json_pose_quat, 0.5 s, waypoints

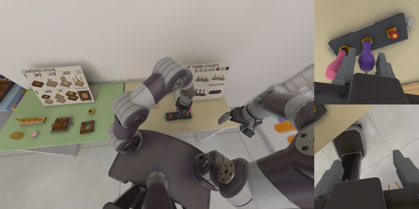R 295 -272 276, 1 0 -100, 0 -100 0, 94. L 386 -27 104, 0 -1 -100, 12 99 -1, 39. Base. Camera 5 21 784, 47 17 -87, 33 -94 0
{"right": {"position": [0.295, -0.272, 0.276], "rotation": [0.001, 1.000, 0.000, 0.006], "gripper": 0.094}, "left": {"position": [0.386, -0.027, 0.104], "rotation": [0.000, 0.060, 0.998, -0.003], "gripper": 0.039}, "base": [0.000, 0.000, 0.000]}

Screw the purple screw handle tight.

{"right": {"position": [0.296, -0.272, 0.276], "rotation": [0.001, 1.000, 0.000, 0.007]}, "left": {"position": [0.385, -0.027, 0.104], "rotation": [0.001, 0.166, 0.986, -0.004], "gripper": 0.037}}
